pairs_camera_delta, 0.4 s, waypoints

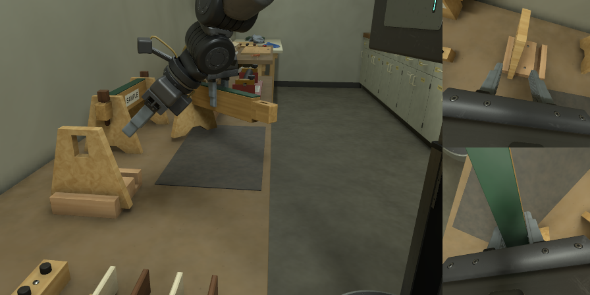R -8 -137 1084, 0 94 35, -78 22 -58, 30. L -166 -44 703, -70 63 34, 13 -35 93, 49. Camera 395, 0 -94 -35

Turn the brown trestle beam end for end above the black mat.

R: position x=+2 y=-4 z=+6 rotation rx=+0.5 ry=+31.5 rz=+12.0 grip=-30 | L: position x=+1 y=+0 z=+1
